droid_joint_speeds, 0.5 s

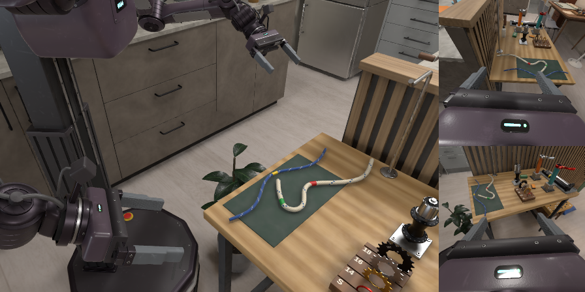R joints 1 114 -95 118 64 19 -113, 285 -444 224, 83 33 -46, 42 -90 13, 110. L joints -1 39 0 108 -53 -6 -140, 534 177 235, 60 -67 -44, -74 -67 2, 110. Torso joints 818. Camera 391 -772 643, -4 79 -61, 100 5 0

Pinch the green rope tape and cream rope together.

[0.00, 0.01, 0.00, 0.00, 0.00, 0.00, 0.00, 0.00, 0.27, -0.15, -0.42, -0.02, -0.02, -0.35, -0.04, 0.00, -0.002]
